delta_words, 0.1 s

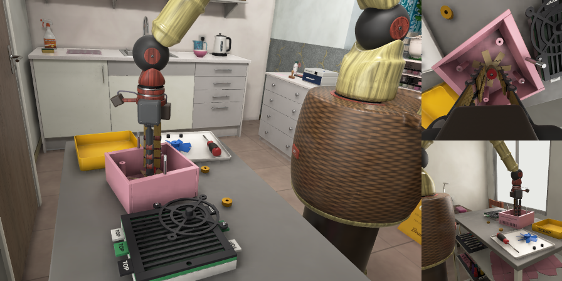R -131 358 698, 0 100 -1, 6 -1 -100, 34. Camera 434, 3 37 93, 100 -7 0

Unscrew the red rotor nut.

R right 0 cw 18
